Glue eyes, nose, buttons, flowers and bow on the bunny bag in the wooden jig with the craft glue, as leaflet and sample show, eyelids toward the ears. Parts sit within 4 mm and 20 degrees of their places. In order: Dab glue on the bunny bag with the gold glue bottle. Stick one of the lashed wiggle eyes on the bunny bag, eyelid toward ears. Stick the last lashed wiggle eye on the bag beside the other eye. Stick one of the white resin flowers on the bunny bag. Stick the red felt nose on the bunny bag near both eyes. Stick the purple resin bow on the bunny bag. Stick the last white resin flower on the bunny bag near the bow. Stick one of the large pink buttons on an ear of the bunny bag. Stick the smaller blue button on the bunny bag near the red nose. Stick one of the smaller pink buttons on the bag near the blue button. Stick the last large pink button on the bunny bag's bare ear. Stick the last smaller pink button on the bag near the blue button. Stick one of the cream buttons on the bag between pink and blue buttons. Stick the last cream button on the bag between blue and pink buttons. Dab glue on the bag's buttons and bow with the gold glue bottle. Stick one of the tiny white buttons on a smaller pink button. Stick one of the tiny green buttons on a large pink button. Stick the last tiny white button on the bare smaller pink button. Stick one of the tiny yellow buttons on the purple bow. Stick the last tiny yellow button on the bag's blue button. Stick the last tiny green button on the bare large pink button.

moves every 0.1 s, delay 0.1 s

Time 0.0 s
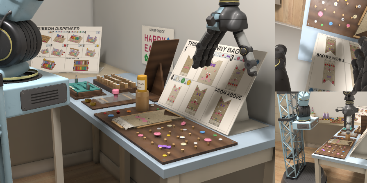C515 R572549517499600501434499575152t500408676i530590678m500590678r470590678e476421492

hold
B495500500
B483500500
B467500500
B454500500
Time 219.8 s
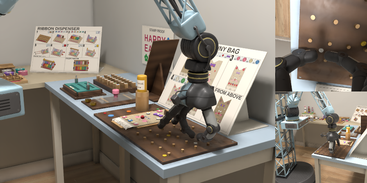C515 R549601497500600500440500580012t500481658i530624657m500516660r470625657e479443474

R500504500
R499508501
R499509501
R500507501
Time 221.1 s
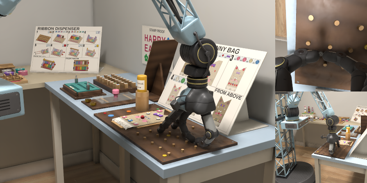C515 R549605497500600500440500580005t500485658i530624657m500513660r470625657e481445474

Rt500499500i500499501m500499500r500498502
Ri500498502m500499499r500496504
Ri500497503r500494505
Rt500501499i500497503m500498499r500496503
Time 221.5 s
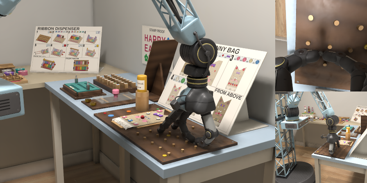C515 R548605497500600500440500580005t500484658i530623659m500512660r470622660e481445474

hold
Ri500498502r500496503
R500498499
R500494499r500496503
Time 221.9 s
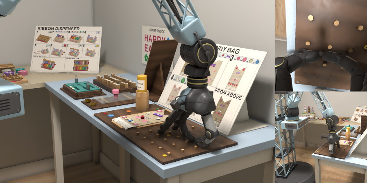C515 R548604497500600500440500580005t500484658i530621660m500512660r470620661e480445474

R498486502500499500500
R495476506500498500500
R486476515500494500500
R473485527499488500500
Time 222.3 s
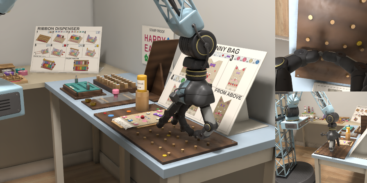C515 R546596499500600501437500577005t500484658i530620661m500512660r470617663e475439474

R464495536499484500500
R461498539500482500500
R461499538500482500500
R461500537500483501500
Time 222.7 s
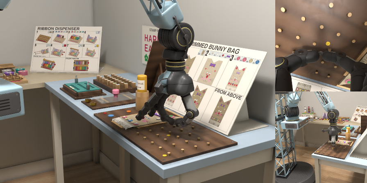C515 R530595515501600500420501559005t500484658i530620661m500512660r470617663e469434481

R462500539500483501500
R461500538500483501500
R461499538501483501500
R461499538501483501500
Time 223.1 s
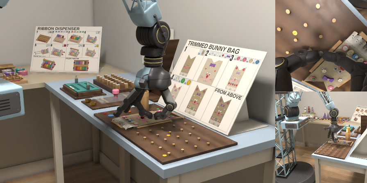C515 R514595531500600500407500538005t500484658i530620661m500512660r470617663e465431488

R462500538500482500500
R461500539500482500500
R464501536500484501500
R470504529501487501500
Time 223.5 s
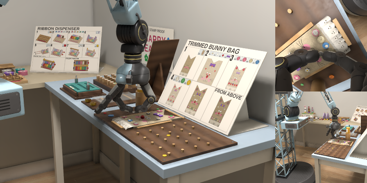C515 R498595547500600499401501513005t500484658i530620661m500512660r470617663e461429497

R481509519501491501500
R491512509
R498511502
hold
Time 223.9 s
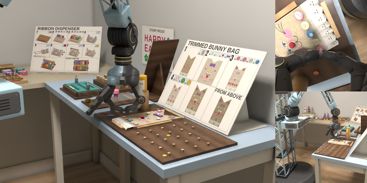C515 R493599552500600500400500505005t500484658i530620661m500512660r470617663e462431501

hold
hold
hold
R500501498
R499502497
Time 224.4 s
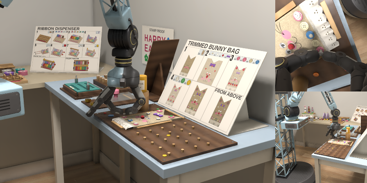C515 R493600552500600500400500505005t500484658i530620661m500512660r470617663e463431501

R499503498
R500503500
R500503500
R500503500
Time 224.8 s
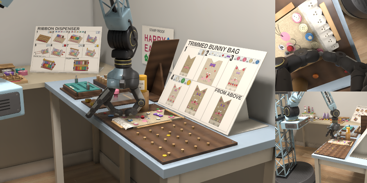C515 R493601551500600500400500505005t500484658i530620661m500512660r470617663e463432501

hold
R500501500
hold
hold
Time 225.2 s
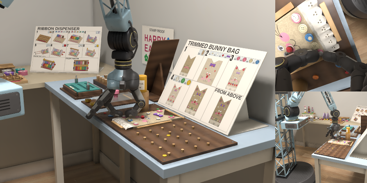C515 R493602551500600500400500505005t500484658i530620661m500512660r470617663e464432502

Rt500501500m500499500
Rt500501500m500499500
R500499500t500499500m500501500
hold
Rt500498500m500502500
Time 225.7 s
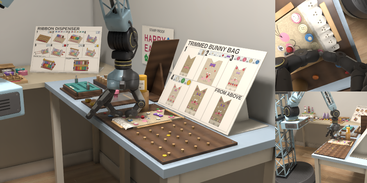C515 R493602551500600500400500505005t500484658i530620661m500513660r470617663e464432502

Rt500497500i500502498m500504500r500504497
Ri500503497r500506496
Ri500504497r500506495
Ri500503497r500504497
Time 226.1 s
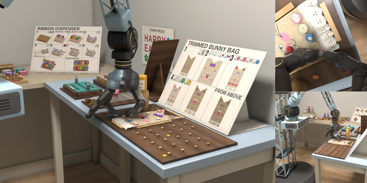C515 R493602551500600500400500505012t500481658i530623659m500516660r470622659e464432502

Rr500502498
Ri500501499
Ri500503497
Ri500503497r500504496
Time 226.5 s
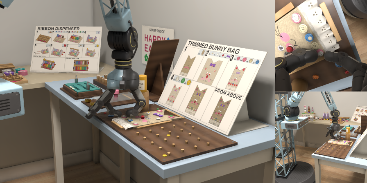C515 R493602551500600500400500505012t500481658i530621660m500517660r470621661e464432502

Ri500505496r500505496
Ri500503497
Ri500504496
Rr500501499
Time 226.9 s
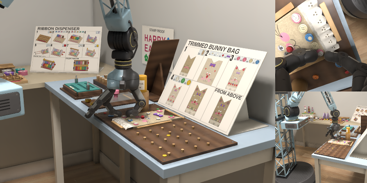C515 R493602551500600500400500505012t500481658i530624658m500517660r470625657e464432502

R500498500i500501499
R500494500
R496493500500500501500
R489495501500500505500
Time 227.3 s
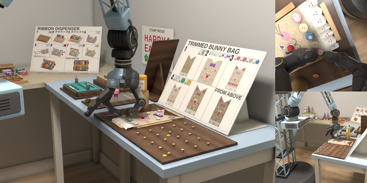C515 R492600551499600500400499505012t500481658i530625657m500517660r470625657e463431500

R487500501500500507500
R493503501
R498504501
R500504500
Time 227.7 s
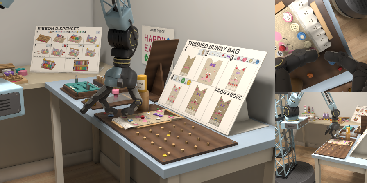C515 R489600551493600500400493505012t500481658i530625657m500517660r470625657e465433498

R500504499
hold
hold
R500497500
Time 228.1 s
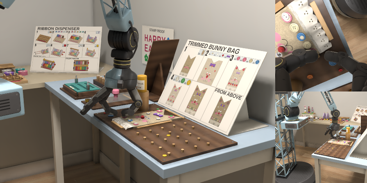C515 R489601551493600500400493505012t500481657i530625657m500517660r470625657e466433498

R501492498500501500500
R505487488500505500500
R511485476500509500500
R518489461500514499500e490488478
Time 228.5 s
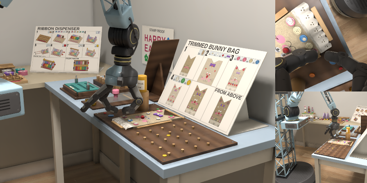C515 R491596546493600501401493512012t500481658i530625657m500517660r470625657e463430494

R522496451500518499500e493492477
R524499447500520499500
R525500446500520500500
R525500446499520499500
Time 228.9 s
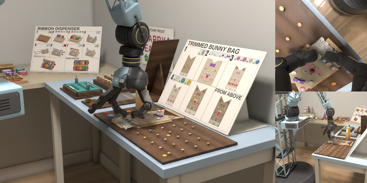C515 R501595525495600503408494538012t500481658i530625657m500517660r470625657e461427483

R524500446499520499500
R524500447499520499500
R525500446499520499500
R524500447499520499500
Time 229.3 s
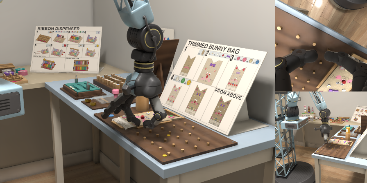C515 R511595503497600503423495564012t500481658i530625657m500517660r470625657e461427472

R524500446499520499500
R524500446499520499500
R523503449498519499500
R517511463499514500500
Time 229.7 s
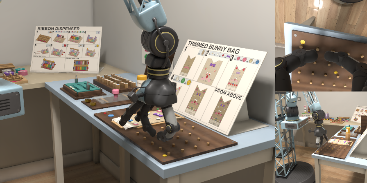C515 R521596480498600503445497583012t500481658i530625657m500517660r470625657e462429463

R510517478499508500500
R504514490
R501505498
hold
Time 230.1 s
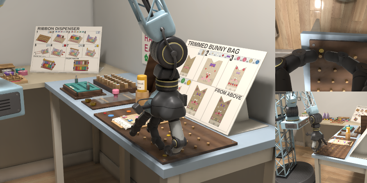C515 R524601474498600502451497587012t500481658i530625657m500517660r470625657e466433461

hold
R500504502499500499500
R500508502498500498500
R500510502
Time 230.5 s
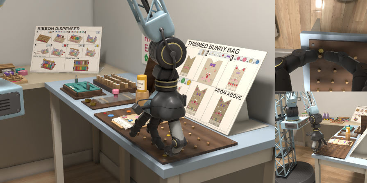C515 R524602475500600501451499587012t500481658i530625657m500517660r470625657e467433463

R500508501499500499500
R499505500
R499503500
hold
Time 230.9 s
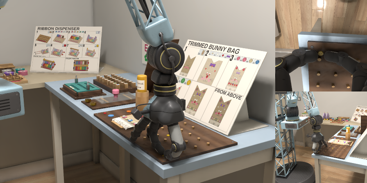C515 R524605475501600500451500587012t500481658i530625657m500517660r470625657e469434465

hold
Rt500501501m500499501
Rt500505500m500496500
hold
Rt500505500m500495500
Rt500504500m500496500
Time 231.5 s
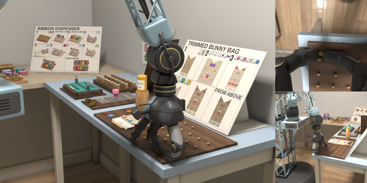C515 R524605475501600500451500587005t500485658i530625657m500513659r470625657e469434465

Rt500499500m500499500r500499501
Rt500499499i500496503m500499499r500497503
Ri500495505r500496503
Rt500501499i500495504m500498499
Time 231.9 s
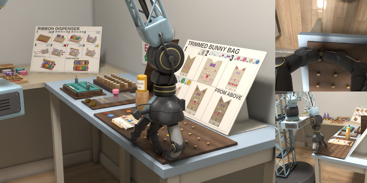C515 R524605475501600500451500587005t500484657i530622659m500513660r470622659e469434465

Ri500495504r500498502
Ri500499501r500496504
hold
R501496500i500503497r500499501
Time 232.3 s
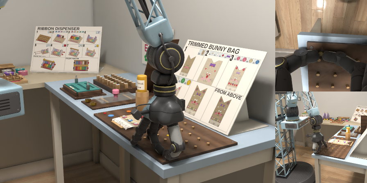C515 R524605475500600500451500587005t500484657i530618663m500513660r470620661e469435464

R501490501499502500500
R500480506499508500500
R500475514500515500500t500501500i500497502
R500480525500526500500
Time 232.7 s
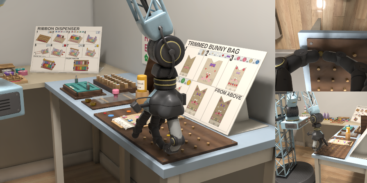C515 R524598478501600500461500592005t500484657i530619661m500513660r470620661e464430467

R500491533500535500500
R501498539500540500500
R500500539500541500500
R500500538500541500500
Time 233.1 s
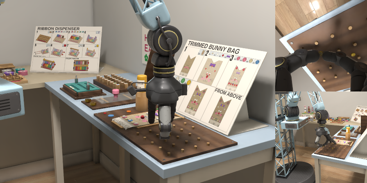C515 R524595493500600500515500599005t500484658i530616663m500513660r470620661e462429483

R500500539500541500500
R500500539500541500500
R500500540501542500500
R501500540501543499500
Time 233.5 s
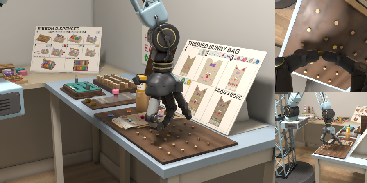C515 R524595510500600500569500572005t500484658i530616664m500513660r470620661e461430500

R501499540500543499500
R500499541500543499500
R500500541500544500500
R501500541501544499500
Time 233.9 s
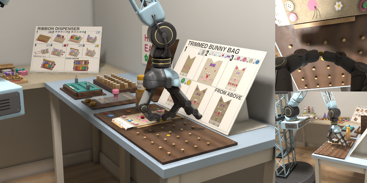C515 R524595527500600500599500516005t500484658i530616664m500513660r470620661e457433518

R501500542500544499500
R500500541500544499500
R500501541501543499500
R501501539501541499500
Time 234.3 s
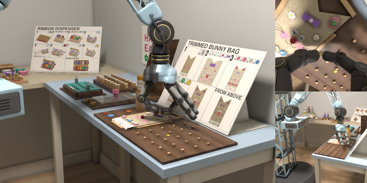C515 R524595544500600500588500453005t500484658i530616664m500513660r470620661e451437536

R500502536501538499500
R500505530500531499500
R500510517500517500500
R500512505e503510511
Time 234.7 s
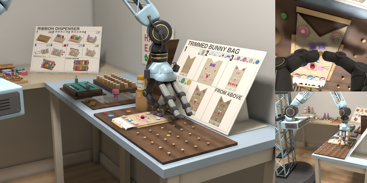C515 R524597557500600499560499420005t500484658i530616664m500513660r470620661e446443548

R501508499
hold
hold
hold
